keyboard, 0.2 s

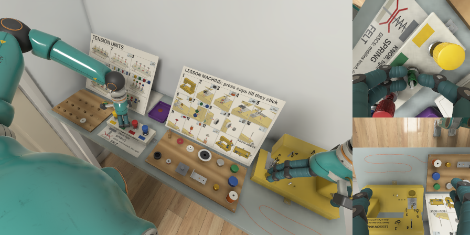R 339 411 142, 0 100 0, -90 0 44, 126, tips 0 -75 146, 12 74 147, -12 74 147. L -203 623 502, 0 100 -1, -18 1 98, 15, tips 0 18 130, 12 -14 131, -12 -14 131. Base. Camera 656, 4 75 66, 100 -6 0

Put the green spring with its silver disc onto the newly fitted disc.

L> r6 z10 thumb 0 5 0 index 0 -5 0 middle 0 -5 0
